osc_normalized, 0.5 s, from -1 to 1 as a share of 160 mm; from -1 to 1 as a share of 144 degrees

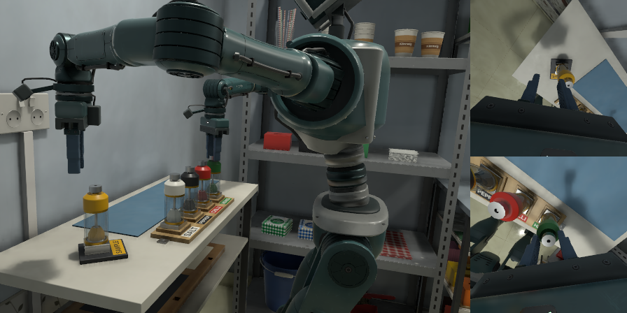R 380 -136 156, -1 0 -100, 74 -67 -1, 36. L 468 387 212, 0 0 -100, 51 -86 0, 36. Base. Camera -21 978 369, 28 -94 -18, -96 -29 5

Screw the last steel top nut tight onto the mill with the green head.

[0.000, 0.000, 0.000, 0.000, 0.000, 0.003, 0.98, 0.000, 0.000, 0.000, 0.000, 0.000, 0.000, 0.35, 0.000, 0.000, 0.000]
